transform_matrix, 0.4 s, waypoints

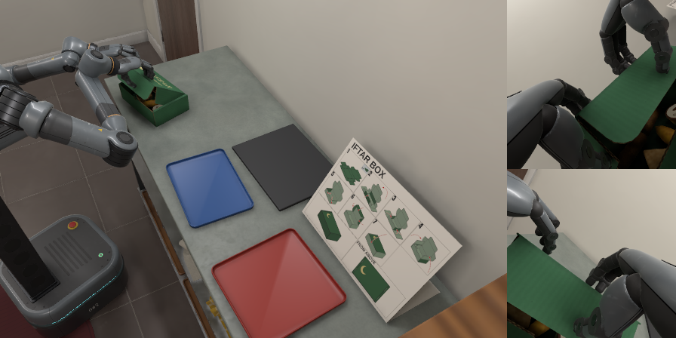R 549 -90 159, 32 -3 -95, 94 -7 32, 48, tips 17 14 123, 26 79 125, 6 79 124, -15 79 121. L 587 32 136, 47 -38 -80, -61 51 -61, 58, tips 17 -8 124, 27 -82 125, 6 -85 125, -16 -85 121. Base. Camera -158 -1345 1128, 50 47 -73, 69 -73 0
right matrix: 0.072 0.945 0.319 0.549 0.997 -0.066 -0.032 -0.090 -0.009 0.320 -0.947 0.159; gripper: 0.048; thumb: 0.017 0.014 0.123; index: 0.026 0.079 0.125; middle: 0.006 0.079 0.124; ring: -0.015 0.079 0.121
left matrix: -0.632 -0.615 0.472 0.587 -0.775 0.506 -0.379 0.032 -0.005 -0.605 -0.796 0.136; gripper: 0.058; thumb: 0.017 -0.008 0.124; index: 0.027 -0.082 0.125; middle: 0.006 -0.085 0.125; ring: -0.016 -0.085 0.121
base: 0.000 0.000 0.000

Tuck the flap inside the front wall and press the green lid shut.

right matrix: 0.064 0.910 0.410 0.563 0.998 -0.058 -0.028 -0.090 -0.002 0.411 -0.912 0.129; gripper: 0.049; index: 0.027 0.080 0.124; ring: -0.016 0.080 0.121
left matrix: -0.632 -0.615 0.472 0.588 -0.775 0.505 -0.381 0.034 -0.004 -0.606 -0.795 0.138; thumb: 0.018 -0.010 0.123; index: 0.027 -0.085 0.125; ring: -0.017 -0.086 0.121
